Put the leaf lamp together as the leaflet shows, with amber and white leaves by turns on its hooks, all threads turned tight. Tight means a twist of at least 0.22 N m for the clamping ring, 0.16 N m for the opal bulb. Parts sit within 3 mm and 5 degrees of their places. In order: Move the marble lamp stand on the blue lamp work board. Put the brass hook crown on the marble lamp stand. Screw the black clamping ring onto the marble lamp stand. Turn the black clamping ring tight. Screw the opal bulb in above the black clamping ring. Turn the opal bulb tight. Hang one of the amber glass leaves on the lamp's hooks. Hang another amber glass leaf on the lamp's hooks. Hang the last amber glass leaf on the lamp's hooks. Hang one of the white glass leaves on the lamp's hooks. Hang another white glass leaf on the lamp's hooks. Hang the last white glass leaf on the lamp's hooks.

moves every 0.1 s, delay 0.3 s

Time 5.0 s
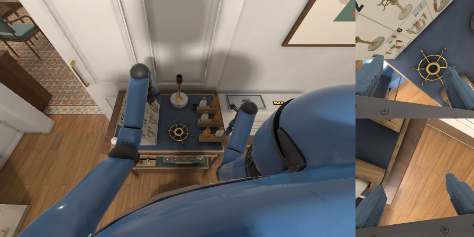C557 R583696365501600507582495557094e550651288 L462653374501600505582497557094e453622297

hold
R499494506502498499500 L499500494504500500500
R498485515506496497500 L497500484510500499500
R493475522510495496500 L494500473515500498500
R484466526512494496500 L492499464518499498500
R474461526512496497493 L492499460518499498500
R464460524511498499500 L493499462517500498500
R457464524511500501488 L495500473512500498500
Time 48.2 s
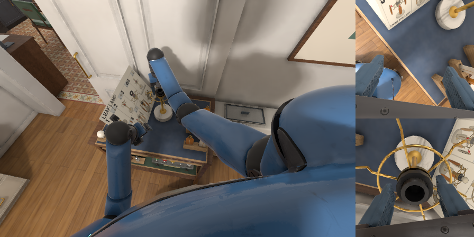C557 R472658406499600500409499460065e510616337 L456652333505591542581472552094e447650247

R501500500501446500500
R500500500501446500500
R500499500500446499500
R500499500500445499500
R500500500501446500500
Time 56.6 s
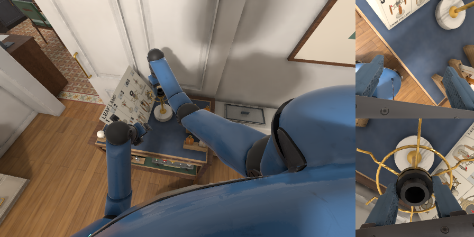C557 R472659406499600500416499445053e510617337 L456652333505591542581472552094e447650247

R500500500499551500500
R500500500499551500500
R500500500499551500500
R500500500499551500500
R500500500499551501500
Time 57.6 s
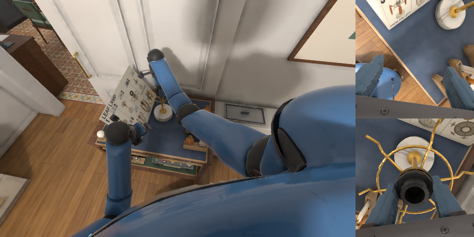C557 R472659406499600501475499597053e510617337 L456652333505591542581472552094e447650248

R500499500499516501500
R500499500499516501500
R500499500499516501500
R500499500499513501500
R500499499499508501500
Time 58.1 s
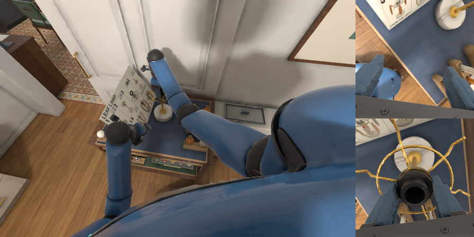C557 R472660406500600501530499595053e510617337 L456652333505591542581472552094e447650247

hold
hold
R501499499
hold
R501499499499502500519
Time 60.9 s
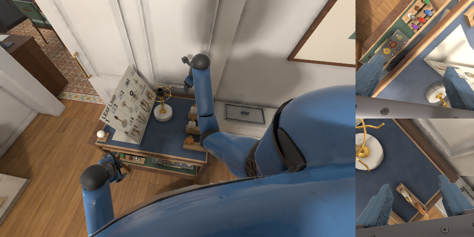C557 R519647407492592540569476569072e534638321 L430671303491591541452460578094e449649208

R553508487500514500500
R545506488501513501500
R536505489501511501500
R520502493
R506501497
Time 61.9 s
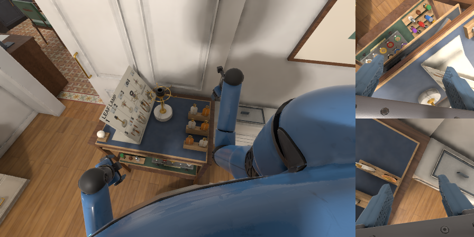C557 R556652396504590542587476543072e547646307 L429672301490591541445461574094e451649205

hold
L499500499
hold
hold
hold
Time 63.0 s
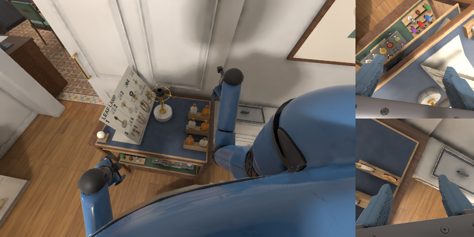C557 R556652396504590542588476542072e546646307 L428671301489591541445460574094e450648205

R496499501 B522545460
B525551455
B528554451
B530557447
B531560446
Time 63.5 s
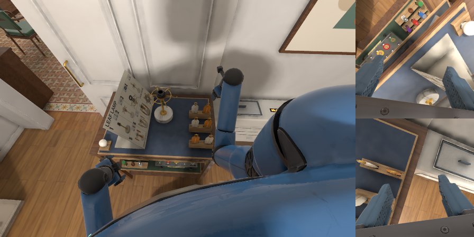C557 R556652396505590542587476542072e549646308 L428672301490591541445461574094e454648204

B531561445
B531560445
B530559446
B529557449
B527554452
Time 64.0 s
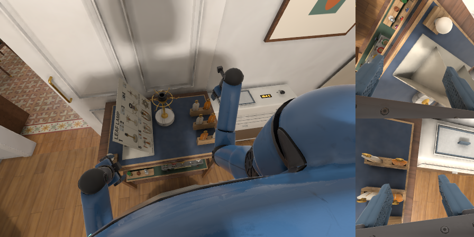C557 R557652396505590542587476542072e549646308 L428672301490591541445461574094e455648204

B525549456
B522543461
B518537466
B514531472
B510523480
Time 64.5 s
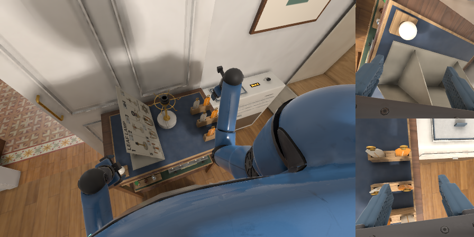C557 R557652396505590542587476542072e549646307 L429672301490591541445461574094e455648204

B507514488
B503506494
hold
hold
hold
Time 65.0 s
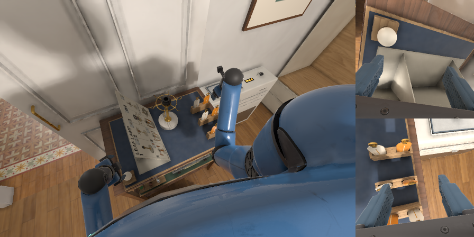C557 R557652396505590542587476542072e548646307 L429672301490591541445461574094e452648205

hold
hold
L499507499499488494500
L501515498498474488493
L503519498496466485500
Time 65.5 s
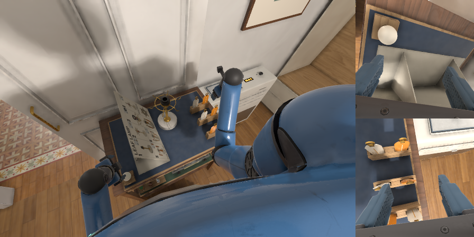C557 R556652396505590542588476542072e547646307 L428672301490591541445461574094e450648205

L504519497495462484485
L503519497495460485500
L502519497495459486491
L502517496495458487500
L502514496494457488491
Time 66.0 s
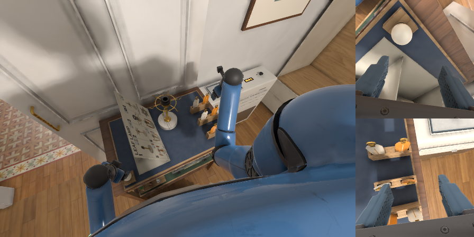C557 R556652396505590542587476542072e547646307 L429680300492595530407482533079e450649207

L501511497493457489500
L501508497493457491500
L501504498492458493500
L501503498492459494500
L501506498493465496500
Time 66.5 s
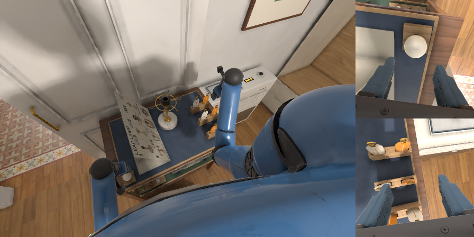C557 R556652396505590542587476542072e547646307 L430688298496599514410503456061e449651213

L500509498495473498500
L500506498497485499500
L500502499
hold
hold
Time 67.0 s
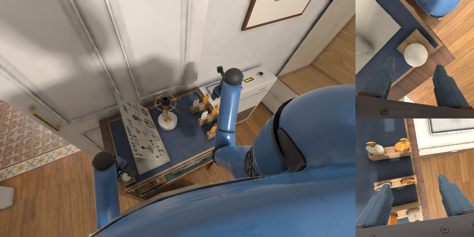C557 R556652396505590542587476542072e547646307 L431692297499600500455500411061e447652220

hold
hold
L501499501
hold
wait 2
L502511498500499499500
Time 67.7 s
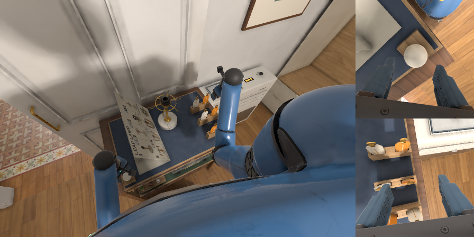C557 R556652396505590542587476542072e547646307 L431692297500600500456500410061e447652221

L503523497
L502525497
L501522498
L500520499
L500518500
L500511500
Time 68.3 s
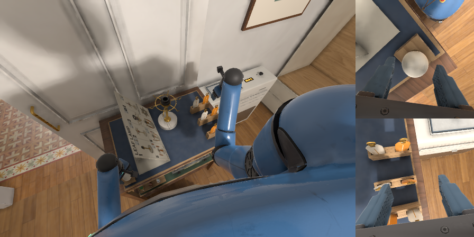C557 R556652396505590542587476542072e547646307 L432700296500600500457500410061e447651219

hold
hold
hold
L500500500500500500495
hold
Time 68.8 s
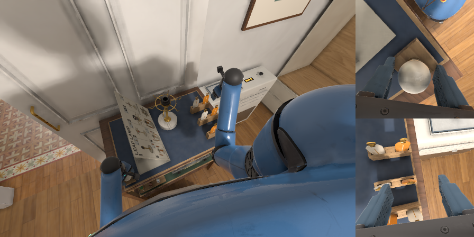C557 R556652396505590542587476542072e547646307 L432707296500600500457500410061e447651218

hold
L500499500500500500495
hold
L500499500500500500495
L500500500
L500500500500500500495
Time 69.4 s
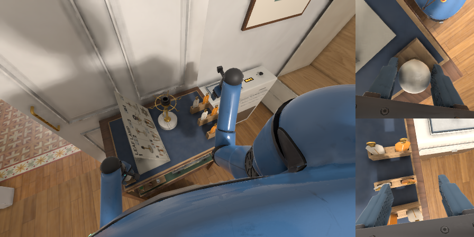C557 R556652396505590542587476542072e547646307 L432707296500600500457500410052e447651218

hold
L500500500500500500495
hold
L500500500500500500495
hold
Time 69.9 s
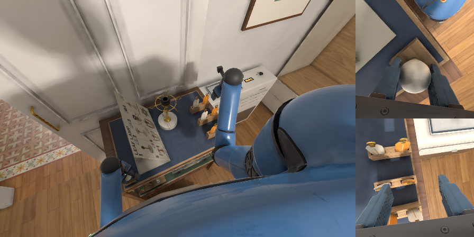C557 R556652396505590542587476542072e547646307 L432707296500600500457500410043e447651218

L500500500500500500505
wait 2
L500488500
L501474500501500500500
L509465498505501500500
L520461495509502499500
L535464493515501497500
L548469493519500496500
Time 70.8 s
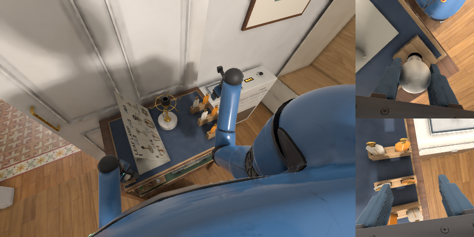C557 R556652396505590542587476542072e547646307 L432700296500600502456502410043e448651218

L554470496517498494500
L554469501513496492500
L551469512508491490500
L547469523504487488500
L539470535501483487500
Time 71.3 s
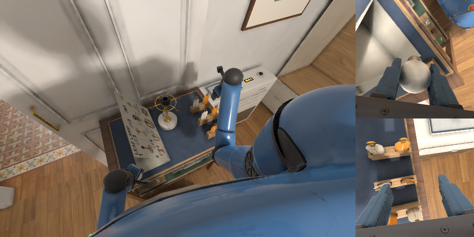C557 R556652396505590542587476542072e547646307 L455681295506595529458529414043e442648202

L531471545500479487500
L522473551499477487500
L515475553498476488500
L510478555498477490500
L507479556497477491500
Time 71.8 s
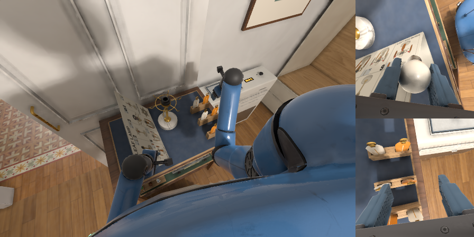C557 R556652396505590542587476542072e547646306 L476665311515591538494539408043e442652221

L505480556496477491500
L504481556495478492500
L503482556493479494500
L502483556491479495500
L502483555489479497500
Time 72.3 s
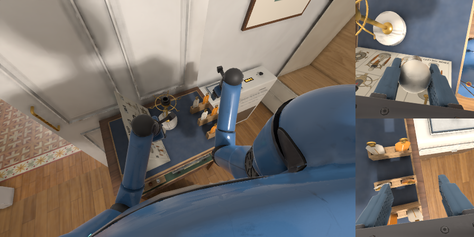C557 R556652396505590542587476542072e547646307 L480653342515591539541530414043e453648255

L502484553487481499500
L501487546487484501500
L500490539487486502500
L500492534488488502500
L500496527491491502500
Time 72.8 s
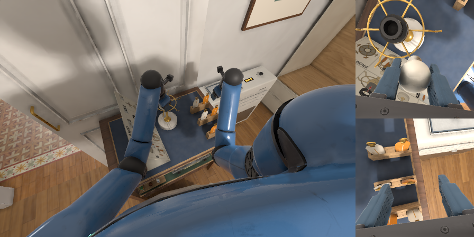C557 R556652396505590542587476542072e547646307 L481644372508597523572510432043e459629288

L500501520492493503500
L500503518493494503500
L500501512495496502500
hold
hold
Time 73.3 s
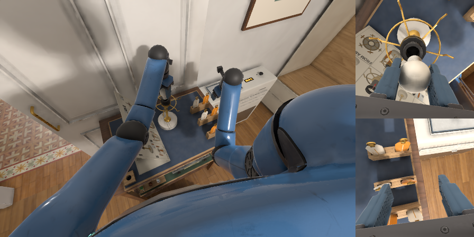C557 R556652396505590542587476542072e547646307 L481642388501600503584501446043e463603308

L500501499
hold
hold
L501504499
L501510499
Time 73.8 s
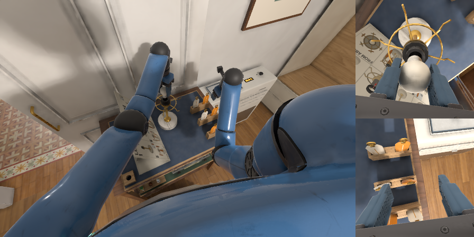C557 R556652396505590542587476542072e547646307 L481643390500600500585500448043e464594312

L500511499
L500509499
L500507499
L500506499
L500504500
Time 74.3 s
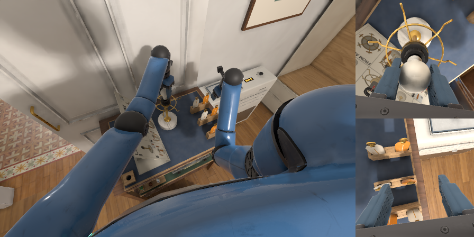C557 R556652396505590542587476542072e547646307 L481646390500600500585500448043e464595312

hold
L500499500
hold
hold
L500499500500516500500
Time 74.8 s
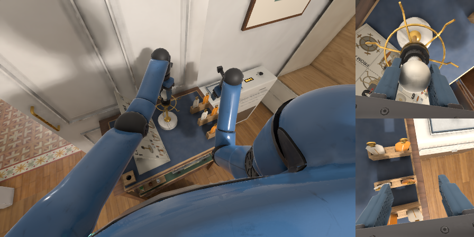C557 R556652396505590542587476542072e547646307 L481649390500600500585500448043e464596312

L500499500500539500500
L500499500500551500500
L500499500500554500500
L500499500500555500500
L500499500500555500500
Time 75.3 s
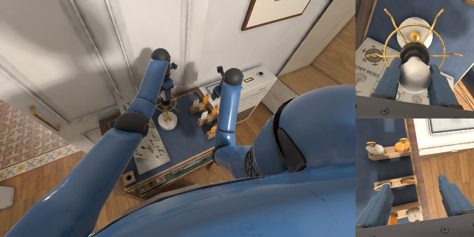C557 R556652396505590542587476542072e547646307 L481649390500600500560500420043e464596312

L500499500500555500500
L500499500500554500500
L500499501500554500500
L500499501500555500500
L500499501500555500500
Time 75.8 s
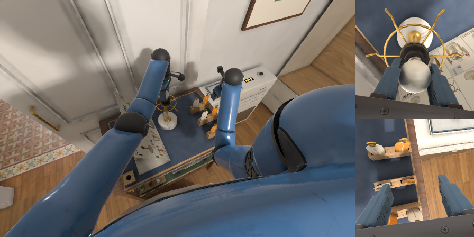C557 R556652396505590542587476542072e547646307 L481649389500600500462500408043e464596312

L500499501500554500500
L500499501500554500500
L500499501500555500500
L500499501500555500500
L500499501500555500500
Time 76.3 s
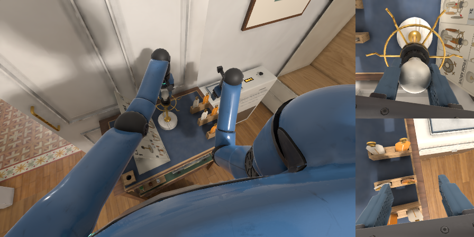C557 R556652396505590542587476542072e547646307 L481649390500600500401500485043e464596312

L500499501500555500500
L501499501500555500500
L501499501500554500500
L501499501500554500500
L501499501501555500500
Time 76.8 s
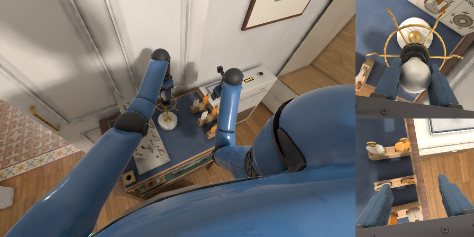C557 R556652396505590542587476542072e547646307 L481649390500600500438500578043e464596312

L501499500501555500500
L501499500500555500500
L501499500500555500500
L501499500500554500500
L501499500500554500500
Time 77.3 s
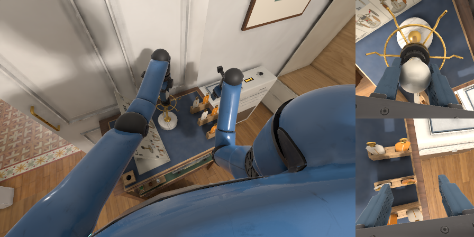C557 R556652396505590542587476542072e547646307 L481649389500600500535500594043e464596311

L501499500500555500500
L501499500500554500512
L500499500500538500500
L500499500500516500500
hold
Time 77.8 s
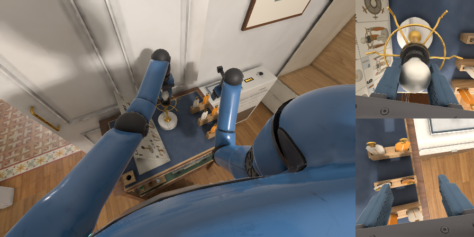C557 R556652396505590542587476542072e547646307 L481650390500600500598500518043e464596312

hold
L500500499500500500500
hold
L500500499500484500500
L500500500500463500500
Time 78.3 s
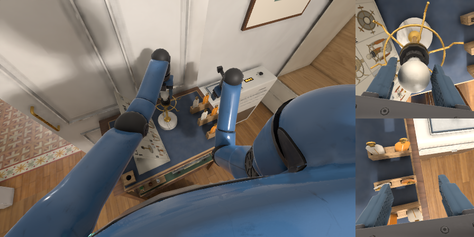C557 R556652396505590542587476542072e547646307 L481649390500600500600500494055e463596312

L500500500500451500500
L500500500500448500500
L500500499500448500500
L500499499500448500500
L500499499500447500500
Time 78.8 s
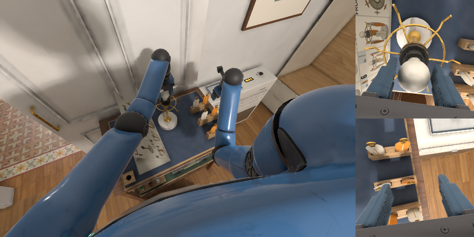C557 R556652396505590542587476542072e547646307 L481650390500600500588500548055e464596312

L500500500500448500500
L500500500500448500500
L500499500500448500500
L500499500500448500500
L500500499500448500500
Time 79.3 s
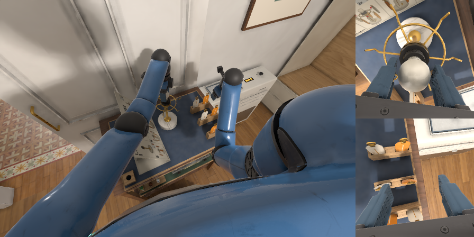C557 R556652396505590542587476542072e547646307 L481650390500600500508500600055e464596312

L500500499500448500500
L500499500500448500500
L500499500500447500500
L500499500500447500500
L500500500500448500500
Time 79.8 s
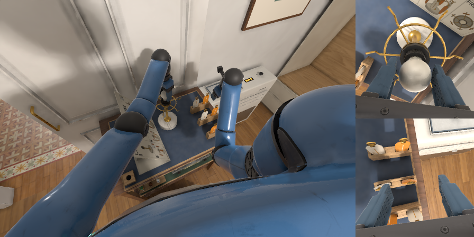C557 R556652396505590542587476542072e547646307 L481650390500600500421500562055e464596312

L500500500501448500500
L500500499501448500500
L500499499500448500500
L500499499500448500500
L500500500500448500500
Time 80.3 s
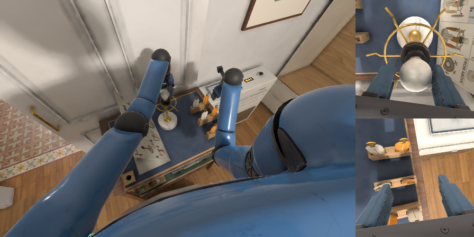C557 R556652396505590542587476542072e547646307 L481650390500600500405500467055e464596312

L500500500500448499500
L500499500501448499500
L499500500501448500500
L500500499500447500500
L500500500500447500500
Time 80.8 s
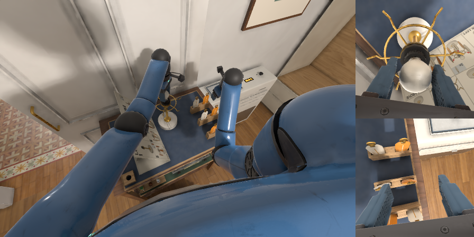C557 R556652396505590542587476542072e547646307 L481649390500600500475500403055e464596312

L500500500500448500500
L500500500500448500500
L500499500500449500500
L500499500500464500500
L500499499500485500500
